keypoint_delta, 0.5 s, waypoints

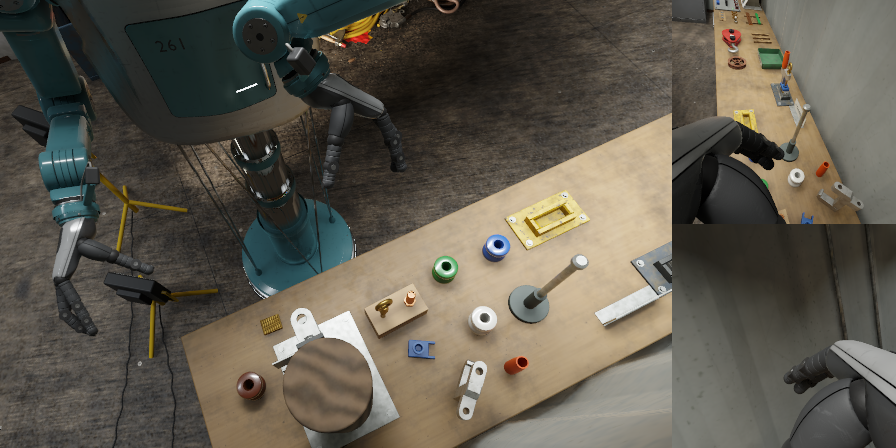R -389 639 191, 68 52 -51, -53 -13 -84, 96, tips 15 -12 123, 21 106 124, 4 106 125. L 1 520 328, 9 66 -75, -84 -36 -41, 96, tips 15 12 123, 21 -106 124, 4 -106 125. Base. Camera 1050, -7 90 43, 100 8 0

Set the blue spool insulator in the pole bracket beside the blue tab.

R500619500500501500500501500 L500619500
